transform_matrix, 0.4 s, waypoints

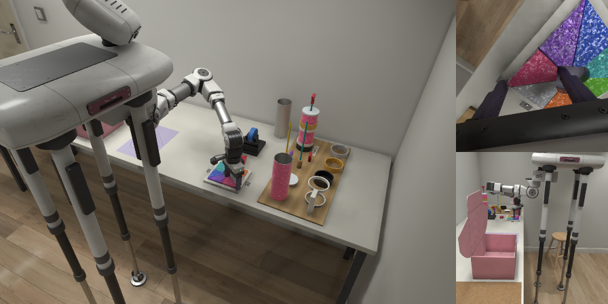R 430 -293 28, 0 0 -100, 43 90 1, 84. Base. Camera -442 -884 1003, 65 46 -61, 58 -81 0
matrix: -0.902 0.433 0.003 0.430 0.433 0.902 0.004 -0.293 0.000 0.005 -1.000 0.028; gripper: 0.084
base: 0.000 0.000 0.000

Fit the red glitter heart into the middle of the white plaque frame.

matrix: -0.902 0.432 -0.002 0.430 0.432 0.902 0.008 -0.293 0.005 0.006 -1.000 0.040
